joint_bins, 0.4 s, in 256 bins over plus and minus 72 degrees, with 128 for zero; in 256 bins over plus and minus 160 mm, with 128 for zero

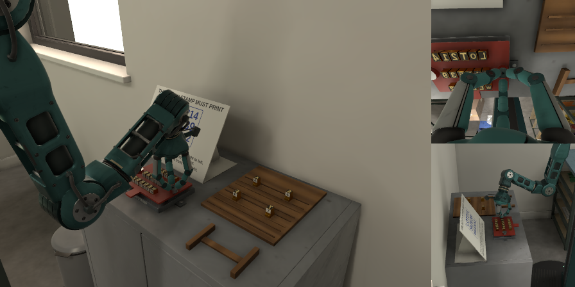R joints -18 4 116 32 -94 134, 389 158 958, 0 -1 -100, -29 -96 1, 13, tips 0 -15 153, 13 8 153, -13 7 153. Torso joints 793. Base. Camera 89 -520 1426, 49 76 -43, 84 -54 0

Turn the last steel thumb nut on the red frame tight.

131 138 115 145 99 87 23 128 128 128 128 128 128 128 128 128 128 128 128 128
